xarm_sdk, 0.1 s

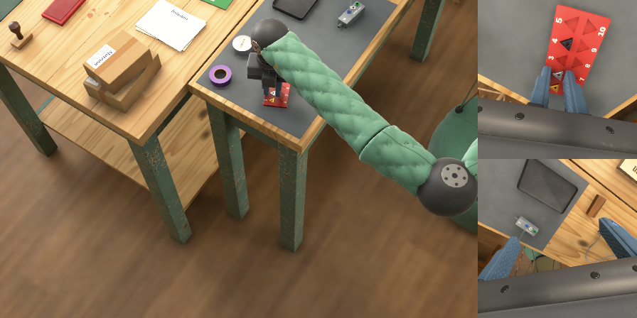R 669 -314 267, 0 0 -100, 0 -100 0, 110. L 850 17 21, 0 1 -100, -94 35 0, 19. Camera 1009 906 1361, -3 -47 -88, -98 18 -7
right.set_servo_cartesian([668.9, -313.9, 267.4, -179.9, 0.1, -0.1])
right.set_gripper_position(850)
left.set_servo_cartesian([849.6, 16.6, 20.7, 179.8, 0.2, -110.6])
left.set_gripper_position(144)

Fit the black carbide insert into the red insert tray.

right.set_servo_cartesian([668.9, -313.9, 267.4, -180.0, 0.0, -0.1])
left.set_servo_cartesian([847.6, 10.9, 28.1, 179.9, 0.2, -110.6])
